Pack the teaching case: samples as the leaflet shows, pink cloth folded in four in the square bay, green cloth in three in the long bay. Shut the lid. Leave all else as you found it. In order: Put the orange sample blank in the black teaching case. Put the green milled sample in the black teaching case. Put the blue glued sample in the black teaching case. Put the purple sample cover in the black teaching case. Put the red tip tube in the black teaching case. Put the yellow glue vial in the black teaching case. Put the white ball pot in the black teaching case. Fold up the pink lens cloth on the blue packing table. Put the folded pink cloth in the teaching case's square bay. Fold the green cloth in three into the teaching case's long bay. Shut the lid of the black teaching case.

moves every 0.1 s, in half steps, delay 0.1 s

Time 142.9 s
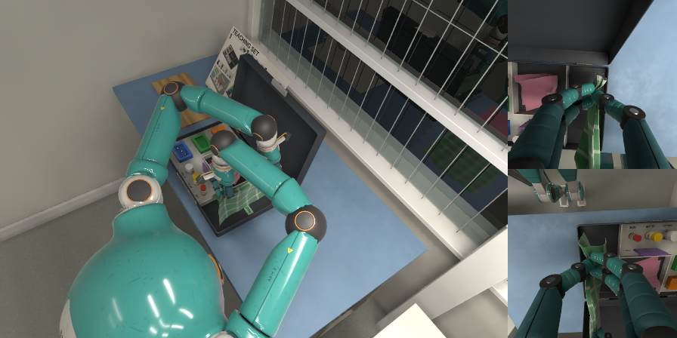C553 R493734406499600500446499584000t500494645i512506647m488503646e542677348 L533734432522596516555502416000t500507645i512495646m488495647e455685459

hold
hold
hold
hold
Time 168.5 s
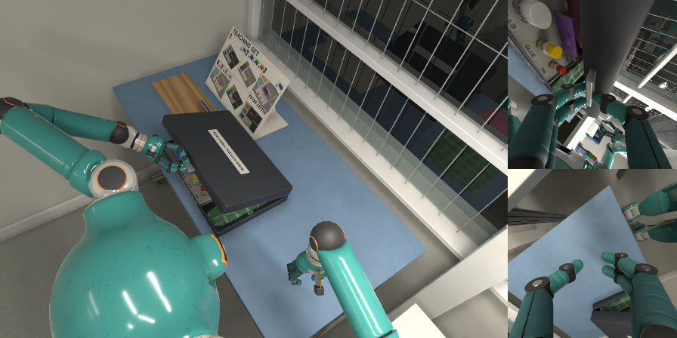C553 R551727336501600500400501495026t500478645i512521646m488521646e573682266 L460742438589544487545416530005t500507643i512486646m488485646e359668414

L489532491504502497500e507504516
L489528491502502496500i500503499m500508497e531474542
L489530491502502496500t500495498e556456565
L492536493505500496500i500504499e571464578
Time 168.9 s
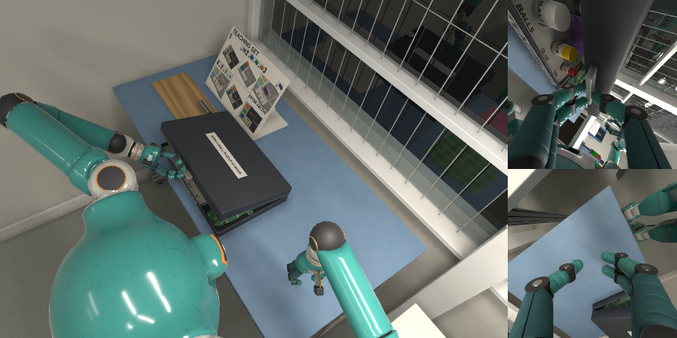C553 R551727336501600500400501495026t500478645i512521646m488521646e573682266 L457751436590541487543414528002t500506644i512486646m488489645e366666423

L491544495506500494500i500505498m500503499e588484589
L489550494505500491500
L491552495505498491500m500504499
L492542498506498494500t500496499
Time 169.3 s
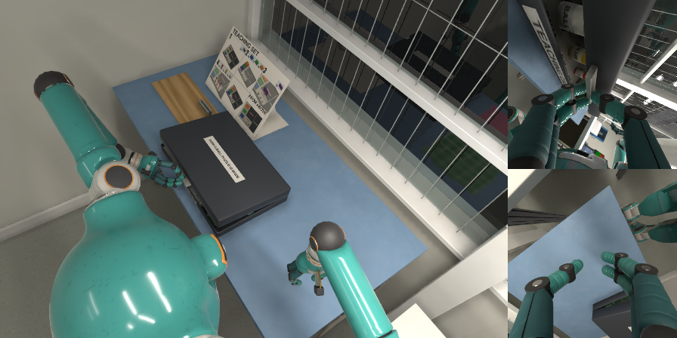C553 R551727336501600500400501495026t500478645i512521646m488521646e573682266 L455761435593536489538411525002t500506643i512486646m488488645e385667442

L496526500504500497500e526526523
L497514501e500516504
L497510501501500498500i500506498m500505498e490512497
L497510501e492512498
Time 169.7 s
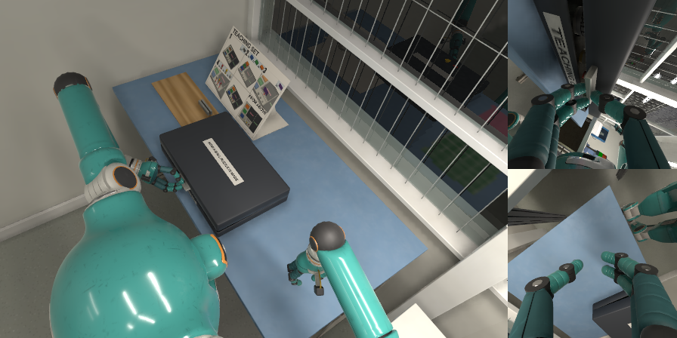C553 R551727336501600500400501495026t500478645i512521646m488521646e573682266 L454766435593534490536410524002t500505644i512486646m488488645e388672445

L497510501e491512495
L498508499503500499500t500496498e490508497
L498508499e489512494
L498512499501502498500e485516494
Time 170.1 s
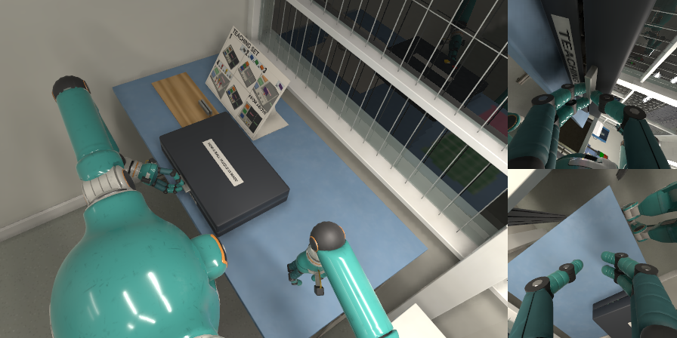C553 R551727336501600500400501495026t500478645i512521646m488521646e573682266 L454768435594534490535409523001t500505644i512486646m488488645e386674445

L496514498501500498500e483520493
Re504504502 Le489512496
hold
Lt500494498i500504499
